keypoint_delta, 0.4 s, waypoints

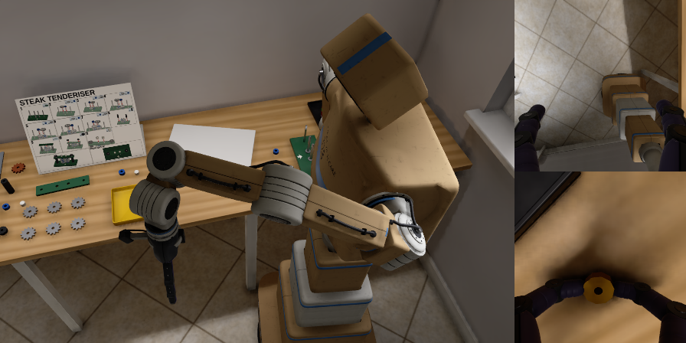R 473 1335 1251, 0 100 0, 88 0 -47, 26, tips 0 -23 129, 0 19 130. L -168 848 434, 0 100 0, -8 0 100, 126, tips 0 75 146, 0 -74 147. Base. Camera 1336, 1 77 64, 100 -1 0

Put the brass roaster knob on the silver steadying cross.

R501488500513500493487500507t500506498i500491497 L500500500500500500500500500
